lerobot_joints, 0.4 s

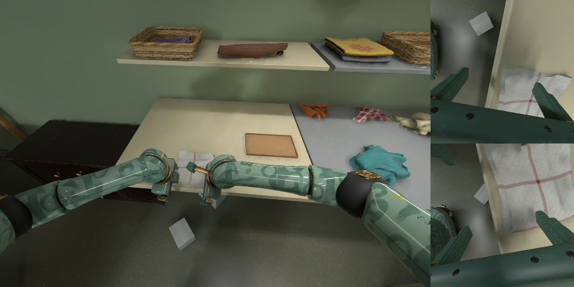R joints 66 10 -94 87 64 -68 12, 456 77 845, 29 34 -89, 95 1 31, 110. L joints 44 43 -64 110 65 -95 -2, 454 204 844, 32 0 -95, 95 0 32, 110. Torso joints 369. Base. Head 6 46. Camera 136 8 1407, 69 7 -72, 10 -99 0
{"right_j1.pos": 66.3, "right_j2.pos": 10.1, "right_j3.pos": -94.0, "right_j4.pos": 87.4, "right_j5.pos": 64.3, "right_j6.pos": -68.1, "right_j7.pos": 11.5, "right_grip.pos": 100, "left_j1.pos": 43.6, "left_j2.pos": 43.3, "left_j3.pos": -64.3, "left_j4.pos": 109.6, "left_j5.pos": 65.1, "left_j6.pos": -95.2, "left_j7.pos": -1.5, "left_grip.pos": 100, "t1.pos": 368.7, "forward.pos": 0.0, "left.pos": 0.0, "turn_left.pos": 0.0, "pan.pos": 5.8, "tilt.pos": 45.8}

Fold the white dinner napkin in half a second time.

{"right_j1.pos": 60.2, "right_j2.pos": 10.6, "right_j3.pos": -96.6, "right_j4.pos": 89.9, "right_j5.pos": 39.2, "right_j6.pos": -67.1, "right_j7.pos": 20.4, "right_grip.pos": 100, "left_j1.pos": 35.6, "left_j2.pos": 44.7, "left_j3.pos": -65.7, "left_j4.pos": 112.2, "left_j5.pos": 38.9, "left_j6.pos": -82.7, "left_j7.pos": 1.2, "left_grip.pos": 100, "t1.pos": 368.7, "forward.pos": -0.1, "left.pos": 0.0, "turn_left.pos": 0.0, "pan.pos": 5.8, "tilt.pos": 45.9}
